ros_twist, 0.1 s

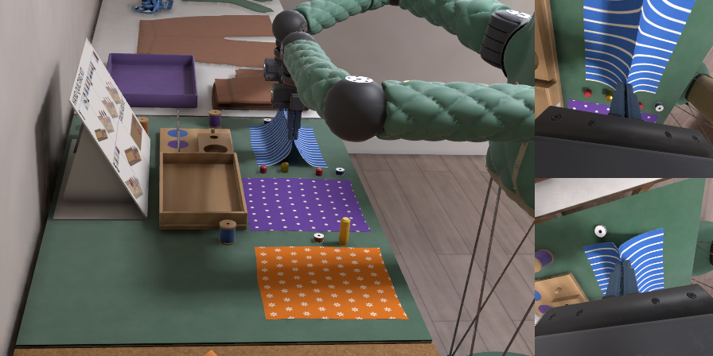R 569 -476 74, 0 0 -100, -99 13 0, 2. L 592 -288 74, 0 0 -100, -99 13 0, 2. Camera 1134 1622 891, -22 -88 -43, -97 22 6

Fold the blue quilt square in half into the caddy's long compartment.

right_twist: {linear: {x: -0.001, y: 0.000, z: 0.092}, angular: {x: 0.00, y: 0.00, z: 0.00}}
right_gripper: {position: 0.001}
left_twist: {linear: {x: -0.004, y: 0.002, z: 0.092}, angular: {x: 0.00, y: 0.00, z: 0.00}}
left_gripper: {position: 0.001}
